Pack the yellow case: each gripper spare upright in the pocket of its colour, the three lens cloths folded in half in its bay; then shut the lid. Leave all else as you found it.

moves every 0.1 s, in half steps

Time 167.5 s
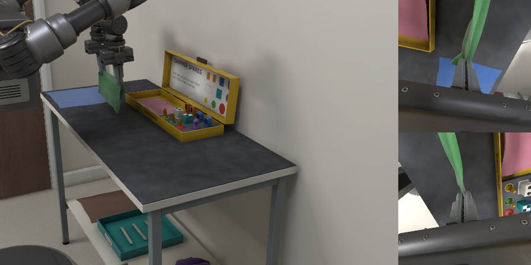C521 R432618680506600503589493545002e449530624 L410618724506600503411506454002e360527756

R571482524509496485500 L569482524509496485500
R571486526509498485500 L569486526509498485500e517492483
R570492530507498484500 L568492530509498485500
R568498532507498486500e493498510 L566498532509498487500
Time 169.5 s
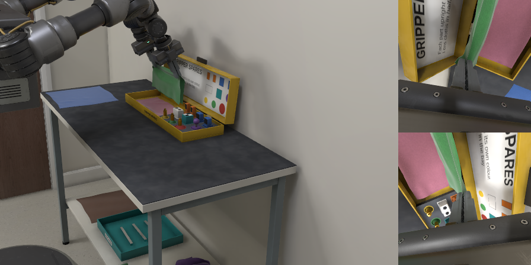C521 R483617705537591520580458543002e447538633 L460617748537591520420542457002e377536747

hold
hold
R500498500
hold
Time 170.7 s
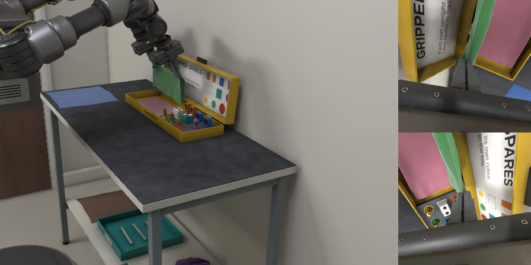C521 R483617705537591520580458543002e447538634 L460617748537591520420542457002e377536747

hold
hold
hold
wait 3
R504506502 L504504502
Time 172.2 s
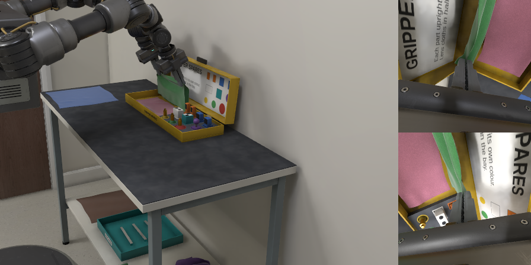C521 R487627708538590520579457543002e447545636 L464627750538590520420543457002e381543746

R483518491504500494500 L481518491502500494500e487500515
R477516489504500492500 L477516487504500492500
R475516486505500490500 L475516486505500490500
R475516486505500490500 L475516486505500490500
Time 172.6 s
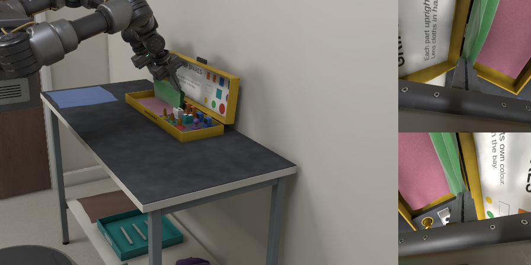C521 R484630706542588523577453542002e449545634 L461630748541588522422547458002e378543750

R475518486507500490500 L475518486505500488500
R475520486507500490500 L475520486507500488500
R475520486507500488500 L475520486507500488500
R477520487505500488500 L477520487507500488500
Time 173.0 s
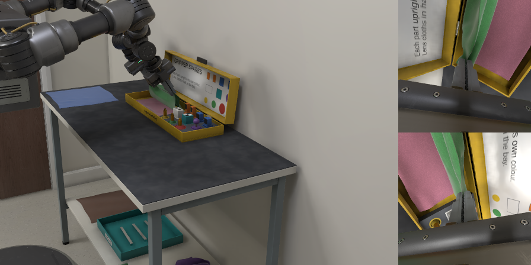C521 R479634703548584526574445540002e451546632 L456634746548584526426555460002e374545754

R477522487505500488500 L477520487507500488500
R475522486507500488500e496506508 L477522487507500488500
R475522486507500488500 L477522487507500488500
R477520489505500490500 L477520489505500490500
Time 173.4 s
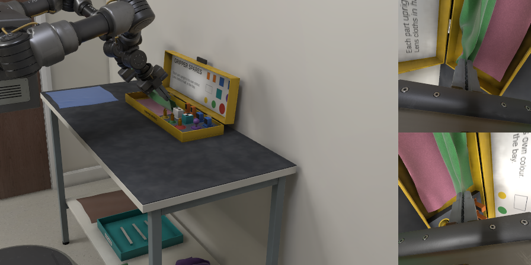C521 R473638700555577530568437537002e450547633 L450639743556577530432563463002e373549756

R479518489505500490500 L477518489504500492500e491528515
R481516489504500492500 L481516491504500492500e495534514
R481516489504500494500 L481518491504500494500e498524508
R481516491502500494500 L483516489504500494500
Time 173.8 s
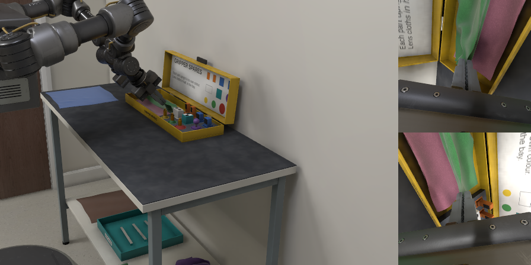C521 R469642698560573533565432535002e449550635 L446642740560574532435568465002e372554758

R483516491502500494500e497522510 L483514489502500494500
R485514491502500494500e504530504 L485512491502500494500
R490510493e508528498 L488510497
Re502512502 L494506498
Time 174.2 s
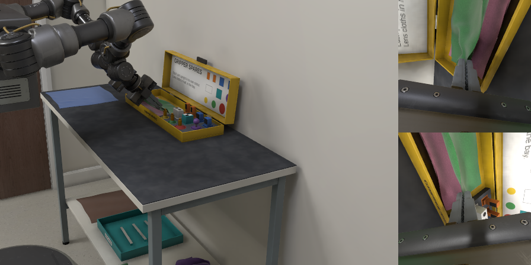C521 R466645696562571534562429534002e450555636 L443645739562571533438571466002e372556758

hold
hold
hold
hold
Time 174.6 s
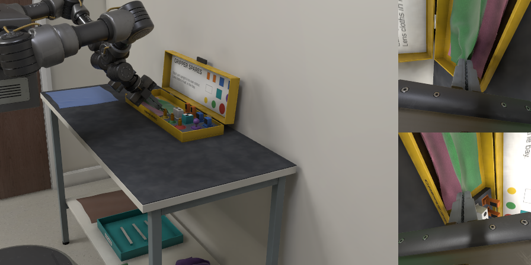C521 R466645696562571534562429534002e450555636 L443645739562571533438571466002e372556758

R500500500500500500516 L500500500500500500516
hold
hold
hold
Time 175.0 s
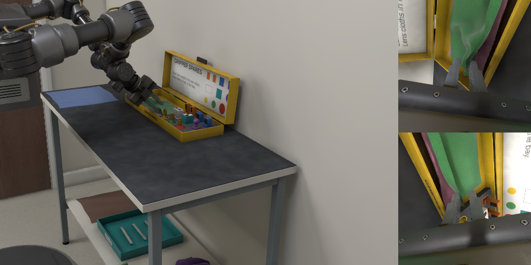C521 R466645696562571534562429534018e450555636 L443645739562571533438571466018e372556758

hold
hold
hold
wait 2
R496494498 L498496498
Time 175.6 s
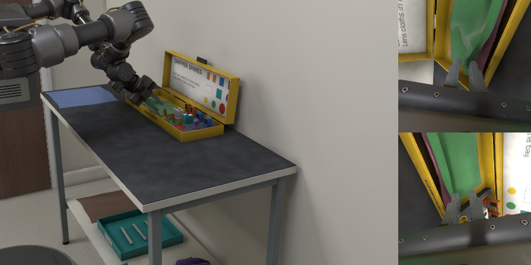C521 R466645696562571534562429534018e450555636 L443645739562571533438571466018e372556758

R492490496 L492490496
R485480491 L487480491
R479474489500500500503 L479474489502500500503
R475468486 L475468486
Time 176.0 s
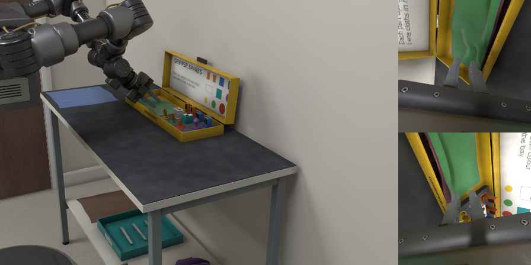C521 R462641695562571534562429534018e449552636 L439641737562571534438571467019e372554758

R471468484498502502509 L471468484500500502509
R467470484496500508500e486460501 L467470484495498510500
R463474484491500515506e484444495 L463474484491498515506
R457476483489500523500e491448487 L457476483487500523500
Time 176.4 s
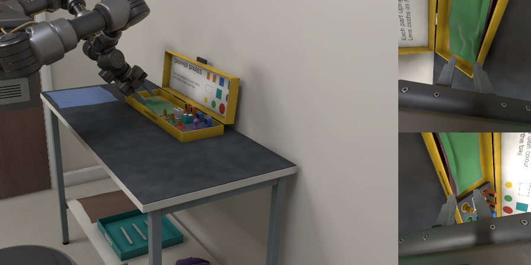C521 R457636692558575532566434536033e446544636 L434636734558575532434566464033e371546757

R453478483484500527500 L453480485484500527500
R451482485484500529500 L453482485484500529500
R457484485486500527500 L459484485486500527500
R469488490489500521500 L469486488491500519500
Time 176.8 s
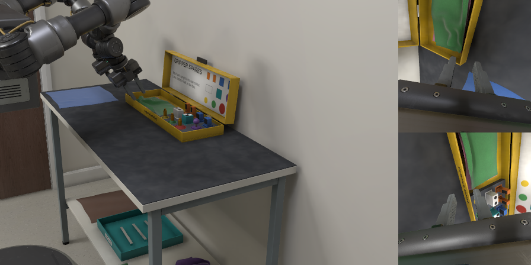C521 R447632689543587524577451541033e447538632 L424632731543587523423549458033e366539758

R480492493493500514503 L479492491493500514503e492480498
R490496497496500506500
R496498498498500502500
L500500500
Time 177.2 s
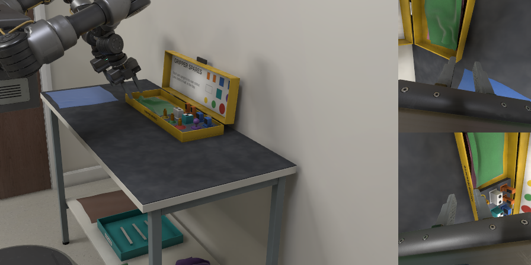C521 R444631688537590520580457543033e448537631 L422631730537590521421543457033e365537758

R500500500500500500503 L500500500500500500503
R500500500500500500503 L500498500500500500503
R500500500500500500503 L500498500500500500503
hold
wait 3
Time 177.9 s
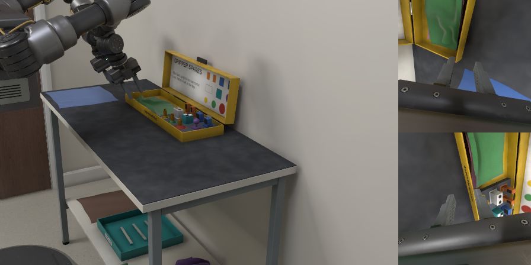C521 R444631688537591520580457543036e448537631 L422631730537590521421543457036e365537758

B500500504
B500500514
B500500530
L496500502 B500500545
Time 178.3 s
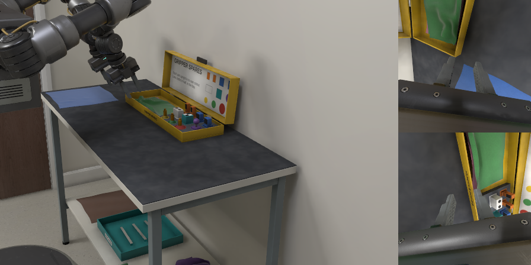C521 R442631692536591522578458546036e447537637 L417631734536590523422543453036e359537759

R496500504 B500500556
R496500504 L496500504 B500500564
B500500569
B500500569
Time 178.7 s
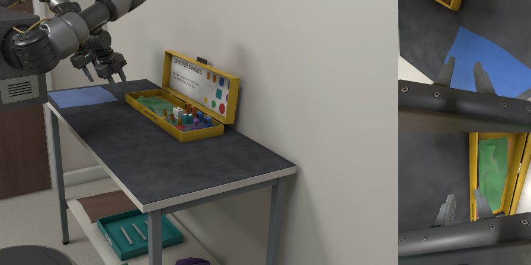C521 R426631713532591528568458560036e442537659 L393631749531590529433543440036e332537762

B501500566
L500500498 B501500559
B500500549
B500500535
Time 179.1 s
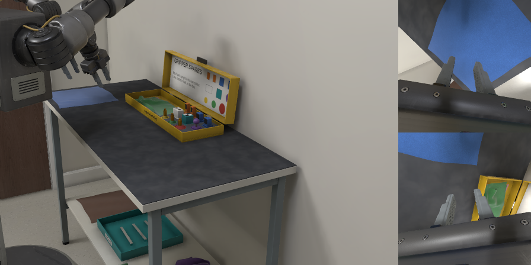C521 R407631729526591533555458572036e433537678 L369631758526590534445543428036e306537760

L502498496 B501500520
R504500498
R506500498 L506500498
L504500500
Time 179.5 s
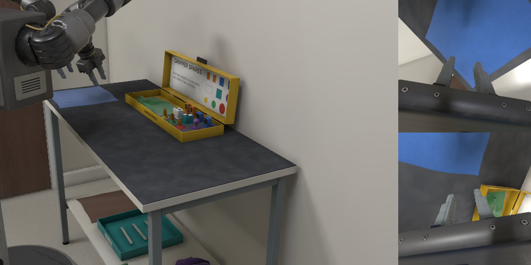C521 R404631731525591534553458574036e431537682 L365631759525590535448543426036e301537760

hold
hold
hold
hold
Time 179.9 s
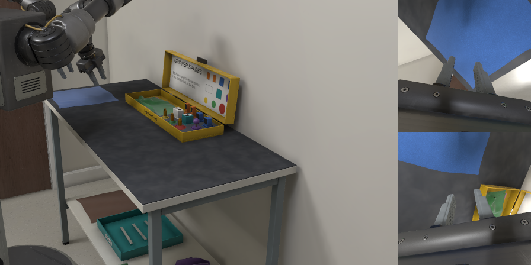C521 R404631731525590535553457573036e432537682 L365631759525590535447543426036e302537760

R498502502498502502503 L502502504498502502503
R494504504496506506505 L501504510496506504505
R486508507491512509500 L501508522491512509500
R481512511489518511500 L502512530489518513500
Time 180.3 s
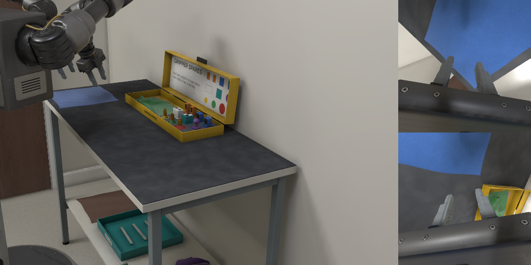C521 R403631732523592531557462572041e431538683 L365632761523592531443539428041e300538760

R477516513487520515500 L504514536487520515500
R475516514485522517505 L504516540485522515505
R473516514485524517500 L503516542485524517500
R473516514485524517503 L504516540485524517503
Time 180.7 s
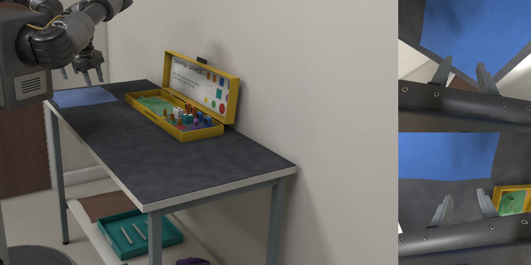C521 R398635735516597518571476566046e428543686 L366635769516597519429524434046e300541761

R473516514485524519500 L502514540485524517500
R473516514485524517500 L501516542485524517500
R475518514487522517500 L502518540485522517500
R477520513487520515500 L502520536487520515500
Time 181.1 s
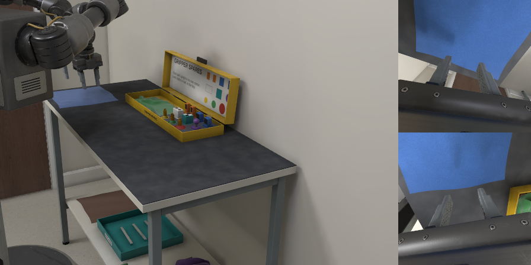C521 R392638738506600506584492554049e424549689 L366638778506600506417508445049e307544761

R481528509489516511500 L502526528491516511500
R488536507494510508500 L501536518494512508500
R494544504 L500542508e520538503
R498542502500502502500 L500542504e508540506
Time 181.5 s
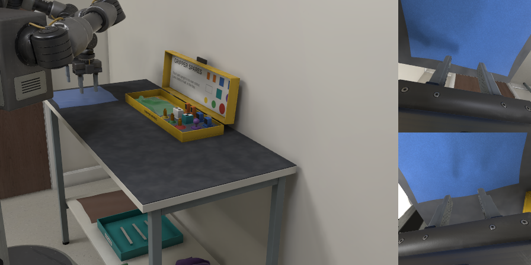C521 R390644739500600500588500548049e421556691 L366644782500600500412500453049e314550760

R498534500 L500534500
R500520500 L500522500
R500510498 L500510498
hold
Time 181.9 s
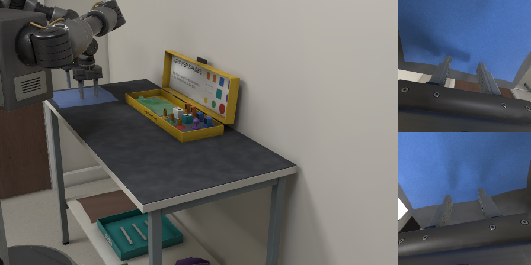C521 R389650740500600500588500547049e421559691 L366650782500600500412500453049e314554761

hold
hold
R500506502 L498504502
R500512504 L498512504
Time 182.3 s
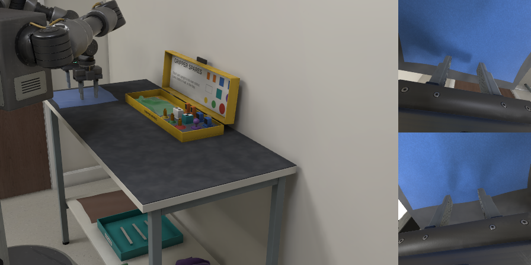C521 R389651740500600500588500547049e421560691 L366651782500600500412500453049e314554761

R498518504 L496520504
R496522502 L496522504
R498520502500498498500 L496518504
R500512502 L498514502
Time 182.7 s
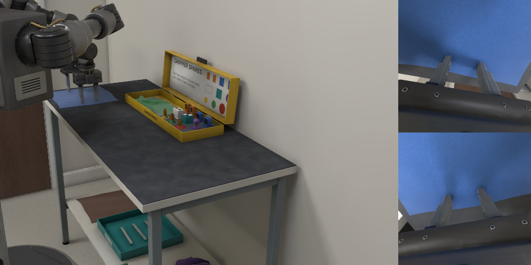C521 R389655740500600500588500548049e419563692 L365655783500600500412500453049e314557761

R500506500500500500500 L500508500
R500504498
L502502498
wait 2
R500502500500500500494 L500502500500500500494
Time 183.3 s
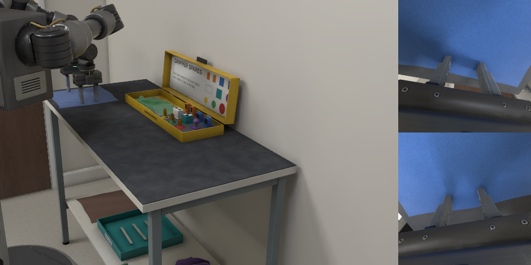C521 R389656740500600500588500548049e419563692 L365656783500600500412500452049e315558761

hold
R500502498500500500494 L500502498500500500494
hold
hold
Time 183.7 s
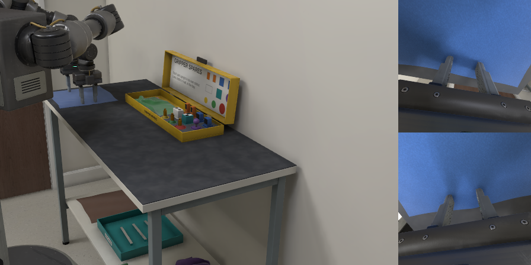C521 R389656740500600500588500547043e419563692 L365656783500600501412500453043e315558761

L502502500
R500502500500500500492 L502502500498500500492
hold
hold
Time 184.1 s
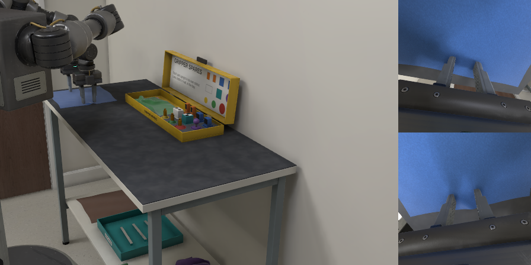C521 R389656740500600500588500547035e419563692 L366656783500600500412500453035e315558761

hold
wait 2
R500502500500500500493 L500502498500500500493
hold
hold
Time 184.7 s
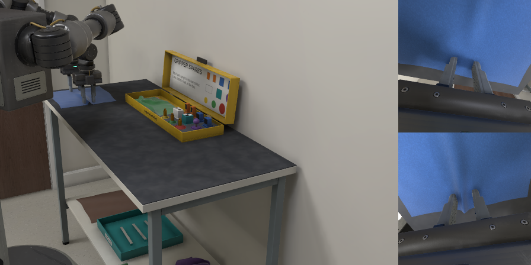C521 R389656740500600500588500547029e419563692 L366656783500600500412500453029e315558761

hold
L500502500
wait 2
R502502500500500500493 L500496500
R502502500500500500490 L500492500500500500511
R500502500500500500490 L500492500
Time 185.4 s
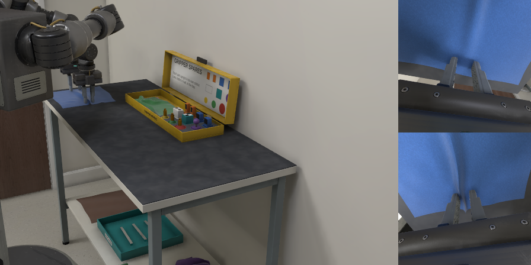C521 R389656740500600500588500547019e419563692 L365655783500600500412500453028e315557761

hold
R500502500500500500497
hold
hold
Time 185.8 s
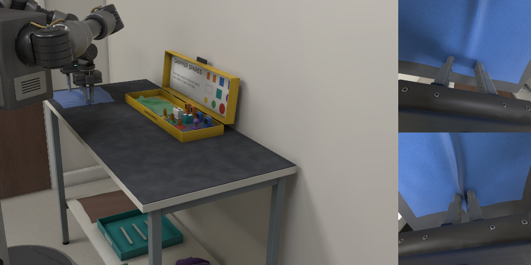C521 R389656740500600500588500547013e419563692 L365654783500600500412500453040e314557761

R500502500500500500493 L500500500500500500515
R500502500500500500493
R502502500500500500495
hold
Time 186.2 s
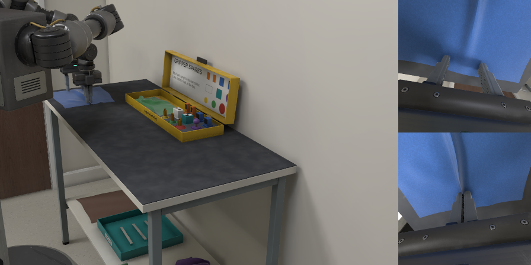C521 R389656740500600500588500547002e419563692 L365654783500600500412500453055e314557761

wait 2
L502502498
L504504496
L504506494
L502506496
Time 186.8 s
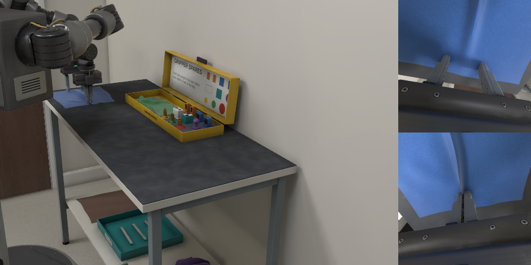C521 R389656740500600500588500547002e419563692 L366655782500600500412500452055e315557761

L502506498
hold
L502504500
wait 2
L500504500500500500493
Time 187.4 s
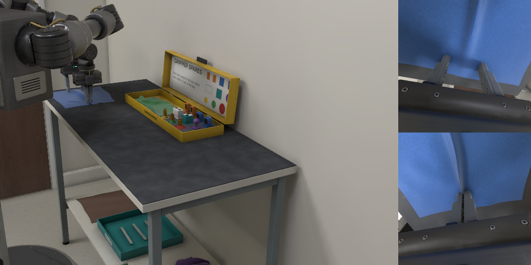C521 R389656740500600500588500547002e419563692 L366656782500600500412500452055e315558761

hold
hold
hold
hold
hold
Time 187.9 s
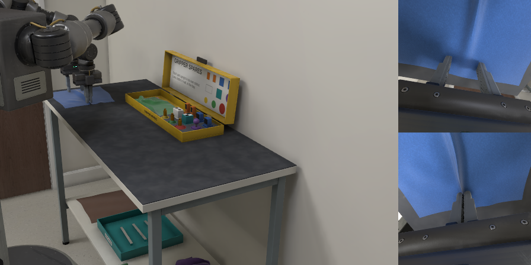C521 R389656740500600500588500547002e419563692 L366656782500600500412500452048e315558761

L502504500500500500492
hold
hold
hold
L500504500498500500493
